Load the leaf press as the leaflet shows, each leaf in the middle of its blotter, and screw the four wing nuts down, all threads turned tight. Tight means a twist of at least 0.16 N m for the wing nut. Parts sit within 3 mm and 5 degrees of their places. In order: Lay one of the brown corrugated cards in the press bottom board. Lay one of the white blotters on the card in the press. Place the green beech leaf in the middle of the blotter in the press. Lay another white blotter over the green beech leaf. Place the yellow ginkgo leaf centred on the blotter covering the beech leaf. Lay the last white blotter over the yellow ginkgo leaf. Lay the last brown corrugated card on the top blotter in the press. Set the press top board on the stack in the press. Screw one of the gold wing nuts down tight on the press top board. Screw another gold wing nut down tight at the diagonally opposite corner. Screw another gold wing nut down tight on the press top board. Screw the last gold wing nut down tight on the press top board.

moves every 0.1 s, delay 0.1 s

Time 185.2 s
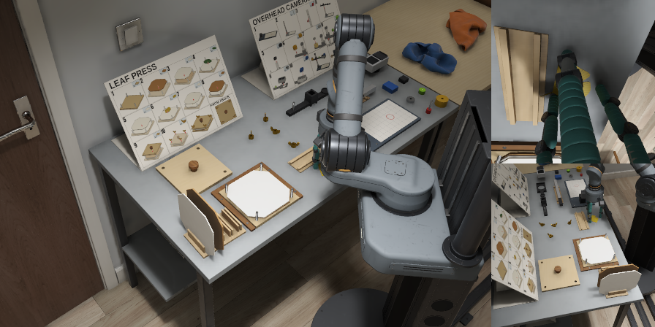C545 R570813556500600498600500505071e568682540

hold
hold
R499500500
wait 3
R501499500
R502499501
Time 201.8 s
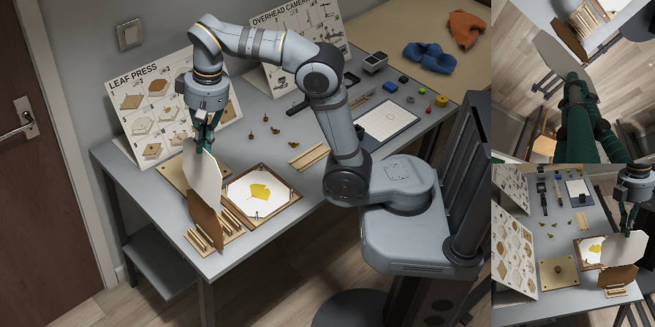C545 R478729488490599491578514562006e539664477

R537510535491499511500
R535516533490500511500
R532523532489500511500
R531529530489499511500
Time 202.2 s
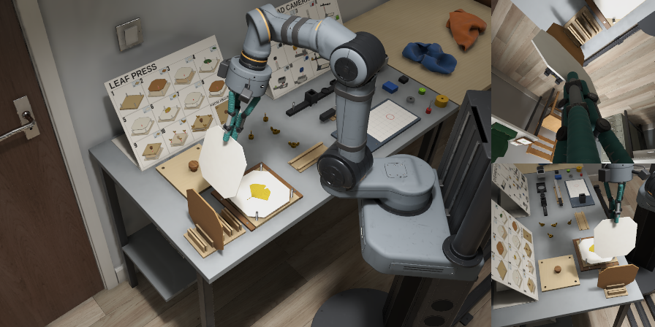C545 R494734503471593477573537558006e558660481

R530532528489499512500
R528534527489499512500
R527535526490499512500
R526536526490499512500
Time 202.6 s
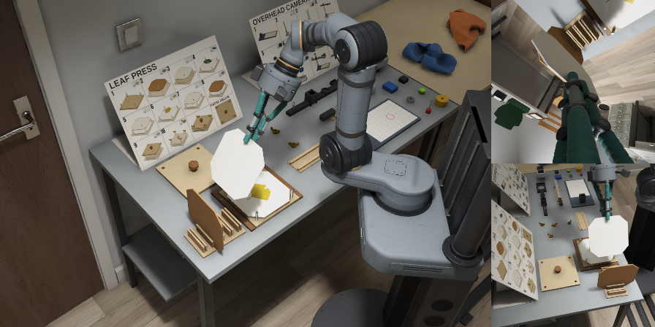C545 R506748515455581462563559550006e562660493

R526537525490499513500
R525538525490499513500
R524539525490499513500
R522540524490499512500
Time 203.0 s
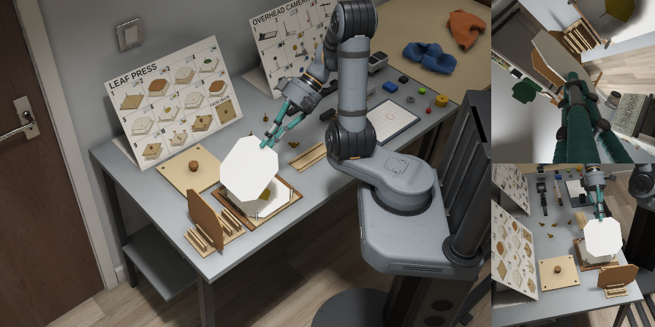C545 R517764526440563450549578539006e564666526

R521540522490499512500
R519536519492500511500
R515530515493500508500
R510522509496500505500
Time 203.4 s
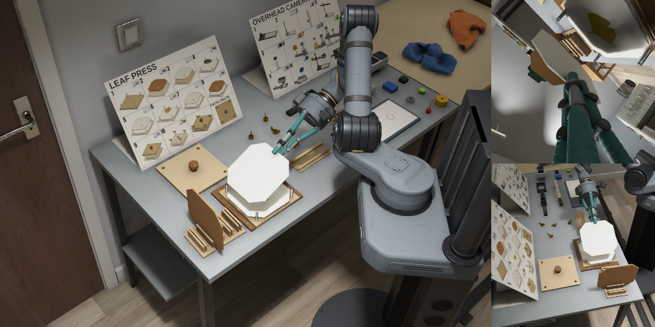C545 R526780535431543442533591527006e576688562

R505514506497500503500
R503507503
R501502501500500500500
hold
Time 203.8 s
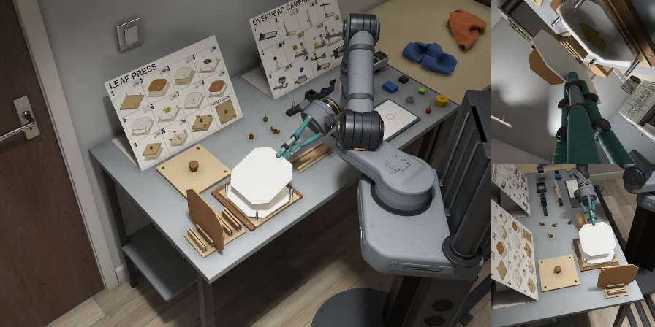C545 R528786538429537440529593524006e580700571

hold
R499507499
R497515498
R496520497
